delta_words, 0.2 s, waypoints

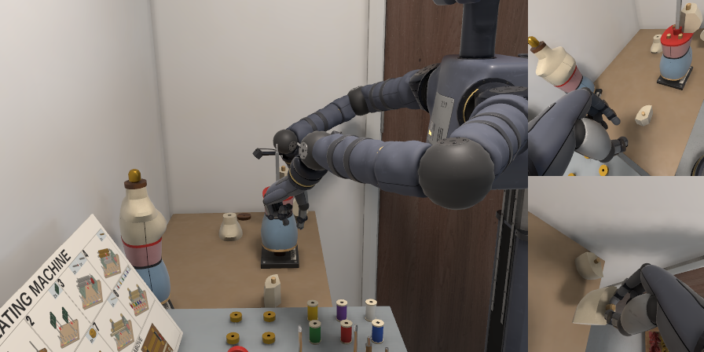R 106 543 1593, 20 98 -6, 28 0 96, 2, tips 15 33 124, 16 56 125, 7 44 66, -10 41 58, -22 41 53. L 48 418 1030, 15 97 21, 81 0 -59, 10, tips 14 -29 124, 15 -66 126, 6 -44 74, -10 -40 66, -21 -39 60. Base. Camera 680, -1 29 96, 100 3 0

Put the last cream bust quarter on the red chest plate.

R up 32 near 5 ccw 9 close 2t500506499i500494499m500500500r500500500l500500500 L right 0 close 1t500500500i500500500m500500500r500500500l499500499 B500500500
